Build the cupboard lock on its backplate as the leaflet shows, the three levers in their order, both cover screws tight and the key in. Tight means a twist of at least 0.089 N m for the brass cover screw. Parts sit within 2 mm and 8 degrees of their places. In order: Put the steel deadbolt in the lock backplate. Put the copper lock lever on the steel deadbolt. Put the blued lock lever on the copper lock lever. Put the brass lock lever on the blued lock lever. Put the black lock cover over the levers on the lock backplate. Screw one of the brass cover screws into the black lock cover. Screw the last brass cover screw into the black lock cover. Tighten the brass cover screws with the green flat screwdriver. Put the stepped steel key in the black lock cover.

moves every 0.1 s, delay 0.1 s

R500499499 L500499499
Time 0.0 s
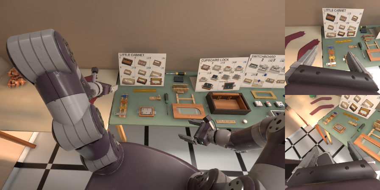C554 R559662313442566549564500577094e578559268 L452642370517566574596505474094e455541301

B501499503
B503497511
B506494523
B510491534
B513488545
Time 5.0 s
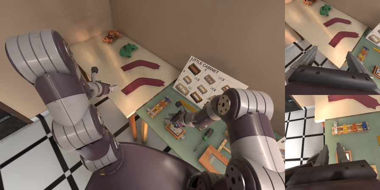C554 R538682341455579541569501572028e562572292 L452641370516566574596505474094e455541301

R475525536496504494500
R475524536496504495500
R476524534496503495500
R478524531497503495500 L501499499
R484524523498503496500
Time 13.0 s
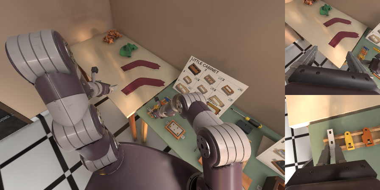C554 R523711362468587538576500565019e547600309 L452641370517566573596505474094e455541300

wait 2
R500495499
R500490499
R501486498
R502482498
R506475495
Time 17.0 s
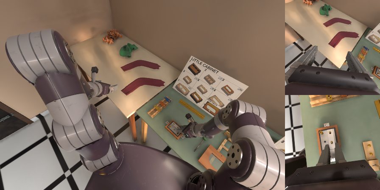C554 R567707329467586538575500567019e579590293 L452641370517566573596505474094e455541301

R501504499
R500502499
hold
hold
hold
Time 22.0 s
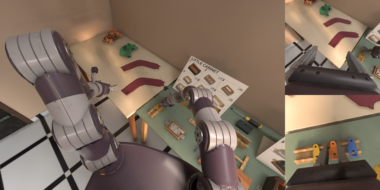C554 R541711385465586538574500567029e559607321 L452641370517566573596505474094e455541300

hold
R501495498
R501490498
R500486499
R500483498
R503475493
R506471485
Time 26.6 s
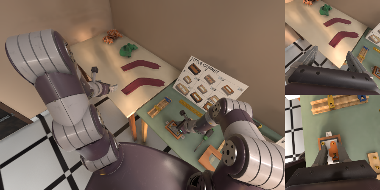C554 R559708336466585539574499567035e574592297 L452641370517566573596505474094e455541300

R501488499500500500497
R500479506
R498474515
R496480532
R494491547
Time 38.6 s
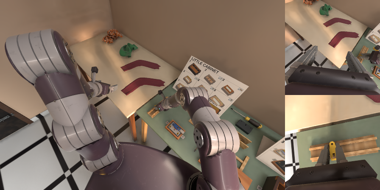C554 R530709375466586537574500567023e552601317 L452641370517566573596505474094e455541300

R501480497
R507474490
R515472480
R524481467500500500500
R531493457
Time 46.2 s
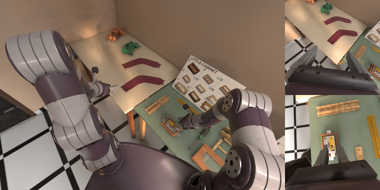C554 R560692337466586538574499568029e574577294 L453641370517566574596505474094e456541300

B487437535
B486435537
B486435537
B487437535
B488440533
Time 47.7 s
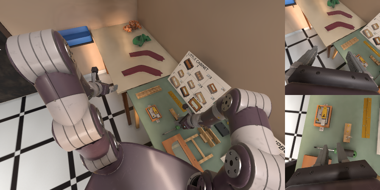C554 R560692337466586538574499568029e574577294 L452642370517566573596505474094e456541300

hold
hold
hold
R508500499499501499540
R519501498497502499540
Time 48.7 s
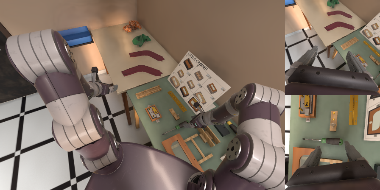C554 R584694336475593527580504560077e587576299 L452642370517566573596505474094e455541301

R557503498491507494500
R557503497491507493500
R557503497491508493500
R557503497491508493500
R557504497491507493500
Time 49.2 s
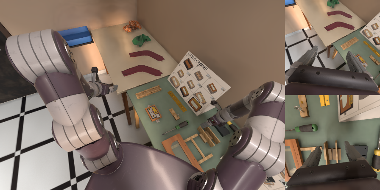C554 R615696334487598513588505548077e601579300 L452641370517566573596505474094e455541300

R557504497491507492500
R554504497492507492500
R544508498494506493500
R530513498495504495500
R517515499497502497500
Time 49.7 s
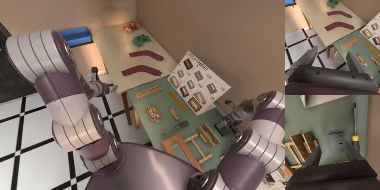C554 R640700333498600501592501538077e609591300 L452641370517566573596505474094e455541300

R507513499
R502509499
R500505500
R499502500
hold
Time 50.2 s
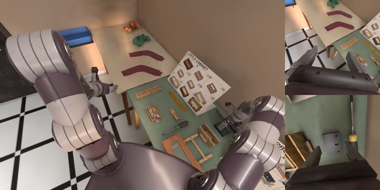C554 R642705333500600500593501537077e610595300 L452641370516566573596505474094e455541300

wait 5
R499499499
hold
hold
R499498499
hold
R499500499
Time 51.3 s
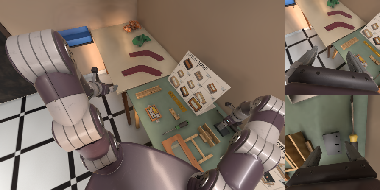C554 R641705333500600500593500537077e610595300 L452641370516566573596505474094e455541300

R499506499
R500512498500501499500
R500515497
R500515497
R500513499
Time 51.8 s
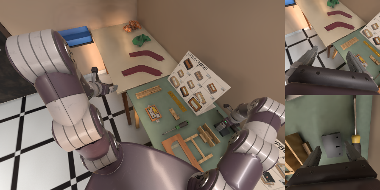C554 R642711333500600500593500537077e611600301 L452641370516566573596505474094e455541300

R499510499
R500507499
R500504499
R499502499
hold
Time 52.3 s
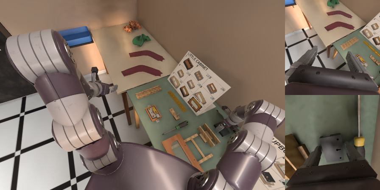C554 R642715333500600500593500537077e611604301 L452641370516566573596505474094e455541300

hold
hold
R500499500501500500473
hold
hold
hold
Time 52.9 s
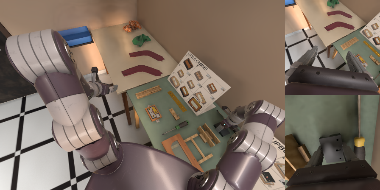C554 R642715333501600500593499537060e611603301 L452641370516566573596505474094e455541300

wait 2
R500493499
R500486499500500501500
R500476499
R497466499500498500500
R484464497499490500500
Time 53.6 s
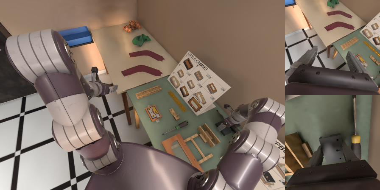C554 R641706332500600501593500538060e610595300 L452641370516566573596505474094e454541300

R470468495499479500500
R457479492500469500500
R447489491500463501500
R443494491499461501500
R443495493499461501500
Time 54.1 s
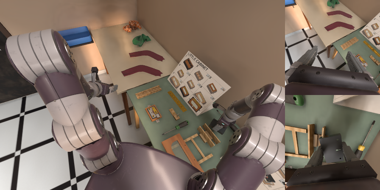C554 R619696329501600501558499581060e598578302 L452642370516566573596505474094e455541300

R443496498499462501500
R443497503500463501500
R445497509500462501500
R447498512500460500500
R448498516500457500500
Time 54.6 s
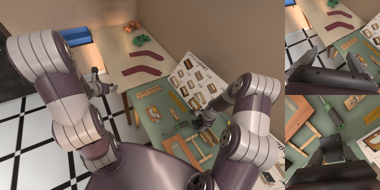C554 R590695332501600501491500600060e580573307 L452642370516566573596505474094e455541300

R447499518500455501500
R448499521500455501500
R449499524500456501500
R449499526500458501500
R450500527500460501500
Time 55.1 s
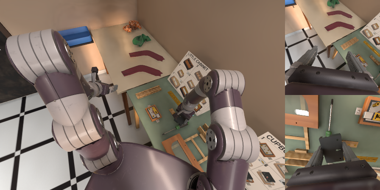C554 R562695345501600500422500562060e560576313 L452642370516566573596505474094e455541300

R450500527500460500500
R450499527501460500500
R450499527501459501500
R451500526500460501500
R456502523500463500500
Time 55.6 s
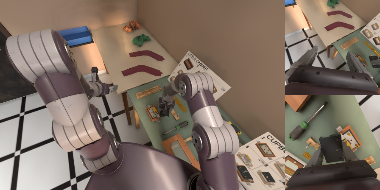C554 R536695359501600500400501493060e543584316 L452642370516566573596505474094e455541300

R463505520501467501500
R475510514501478501500
R485514508501488500500
R493515503
R497514501
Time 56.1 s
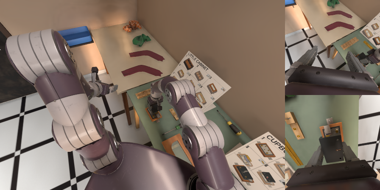C554 R523701366501600501409501459060e536594318 L452642370516566573596505474094e455541300

R499510499
R500506499
hold
hold
hold
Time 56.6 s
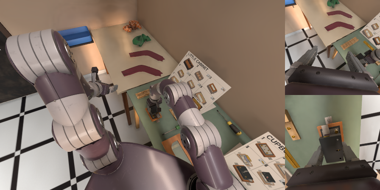C554 R523704366501600501409501459060e536597319 L452642370517566573596505474094e455541300

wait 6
R501499499
hold
hold
R501498498
hold
R501499498
R502499495499500499500
R503499491498500498500
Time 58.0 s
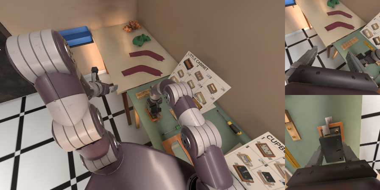C554 R523704366501600501409501459060e536597319 L452642370517566573596505474094e455541300

R503500490499499498500
R502502492499499498500
R501505495499500498500
R500506498
R500505499
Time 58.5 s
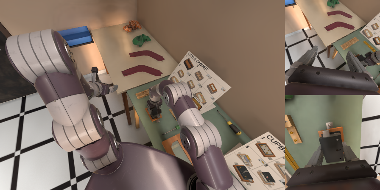C554 R524706362505600498409504458060e535598319 L452642370517566573596505474094e455541300

R500502499
R500501499
hold
hold
hold
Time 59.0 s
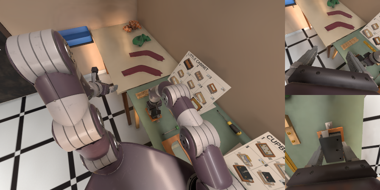C554 R524708363505600498409504458060e535599319 L452642370517566573596505474094e455541300

hold
R501500498
R501501498
R500501499
R501500499
R502499498
R502499498
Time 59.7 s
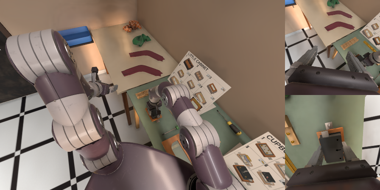C554 R524709362505600498409504458060e535600319 L452642370517566573596505474094e455541300

R502500499501500502500
R502501499501500504500
R502501499501500504500
R501501499501500503500
hold
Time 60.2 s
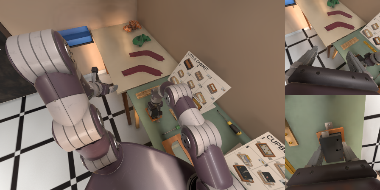C554 R524710363498600500409499458060e537599319 L452642370517566573596505474094e455541300

R500500499
hold
hold
R500499499500500500500
R500498499
R501497499
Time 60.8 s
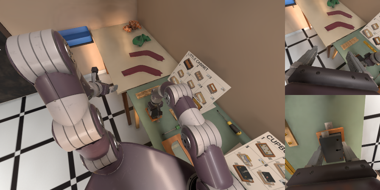C554 R524710362499600500409499458060e537599319 L452642370517566573596505474094e455541300

hold
hold
hold
R500498499500500498500
R499496499499500495500
R499495499499500494500
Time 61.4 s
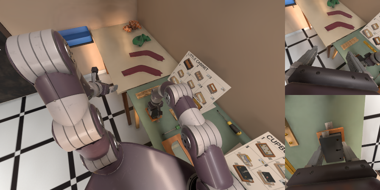C554 R524709362501600499409501458060e535599319 L452642370517566573596505474094e455541300

R500498499
hold
R501500499
R501500499
R502500498
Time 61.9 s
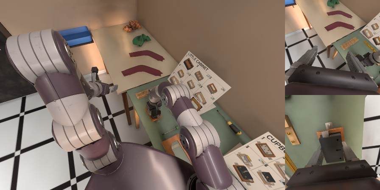C554 R524709362505600499409504458060e534600319 L452642370517566573596505474094e455541300

R503499498500500501500
R503500498500500502500
R503501498501500503500
R502501498501500504500
R502501498
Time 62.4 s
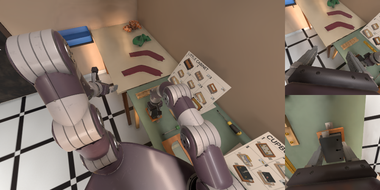C554 R525709362500600500409500458060e537599319 L452642370517566573596505474094e456541300

R501500498500500501500
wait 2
R501500498
hold
R500500499
R500501499
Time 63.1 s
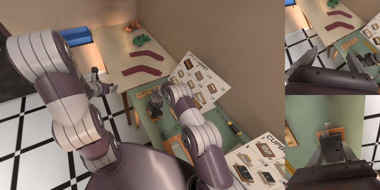C554 R524710363498600500409498458060e537599319 L452642370517566573596505474094e455541300

hold
hold
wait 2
R500499499
R500498499
hold
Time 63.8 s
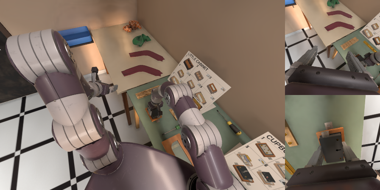C554 R524710362499600500409499458060e537599319 L452642370517566573596505474094e455541300

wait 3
R500498499
hold
R500499499
R500501499
hold
R501501498500500500500
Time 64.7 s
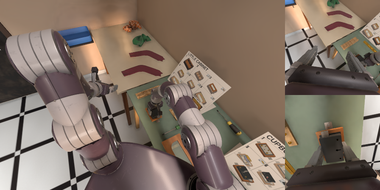C554 R524709363499600500409499458060e537599319 L452642370517566573596505474094e455541300

hold
hold
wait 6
R502501498
hold
hold
